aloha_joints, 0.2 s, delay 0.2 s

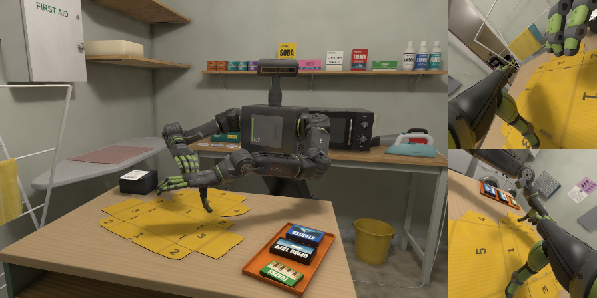R joints 63 37 -51 95 82 -56 -15, 554 -64 105, 17 29 -94, 48 81 34, 96, tips 15 -36 106, 21 130 107, 4 130 108, -13 131 104, -30 123 86. L joints 71 21 -59 58 83 -40 -24, 706 47 82, 30 -30 -90, -63 65 -43, 96, tips 15 37 106, 21 -130 107, 4 -130 108, -13 -131 105, -31 -125 83. Torso joints 366. Base. Camera 1331 649 445, -79 -57 -21, -59 81 1
[1.241, 0.362, -1.035, 1.019, 1.453, -0.697, -0.418, 1.00, 0.015, 0.037, 0.106, 0.021, -0.130, 0.107, 0.004, -0.130, 0.108, -0.013, -0.131, 0.105, -0.031, -0.125, 0.083, 1.093, 0.653, -0.899, 1.660, 1.437, -0.979, -0.258, 1.00, 0.015, -0.036, 0.106, 0.021, 0.130, 0.107, 0.004, 0.130, 0.108, -0.013, 0.131, 0.104, -0.030, 0.123, 0.086, 0.366, 0.000, 0.000, 0.000]

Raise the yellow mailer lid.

[1.197, 0.348, -1.027, 0.994, 1.459, -0.663, -0.466, 1.00, 0.015, 0.037, 0.106, 0.021, -0.130, 0.107, 0.004, -0.131, 0.108, -0.013, -0.131, 0.105, -0.031, -0.125, 0.084, 1.012, 0.638, -0.914, 1.626, 1.419, -0.913, -0.332, 1.00, 0.015, -0.036, 0.106, 0.021, 0.130, 0.107, 0.004, 0.130, 0.108, -0.013, 0.131, 0.104, -0.031, 0.125, 0.083, 0.366, 0.000, 0.000, 0.000]
